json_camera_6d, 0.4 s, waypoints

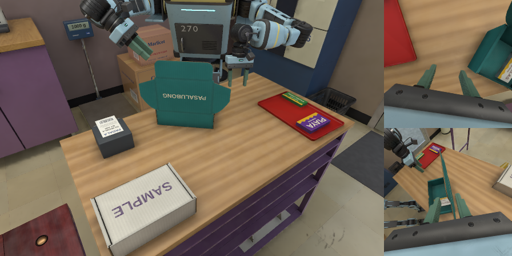R -155 -258 808, 71 59 38, -13 64 -76, 35. L 201 -197 1034, 1 88 48, -99 6 -8, 56. Base. Camera 624, 0 -78 -63
{"right": {"position": [-0.155, -0.258, 0.808], "rotation": [0.694, -0.489, -0.528, -0.128, 0.638, -0.759], "gripper": 0.035}, "left": {"position": [0.201, -0.197, 1.034], "rotation": [0.103, 0.473, -0.875, -0.995, 0.061, -0.084], "gripper": 0.056}, "base": [0.000, 0.000, 0.000]}

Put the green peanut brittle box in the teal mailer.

{"right": {"position": [-0.155, -0.258, 0.809], "rotation": [0.695, -0.489, -0.528, -0.128, 0.638, -0.759], "gripper": 0.035}, "left": {"position": [0.339, -0.213, 1.059], "rotation": [0.285, 0.458, -0.842, -0.957, 0.184, -0.224], "gripper": 0.056}, "base": [0.000, 0.000, 0.000]}
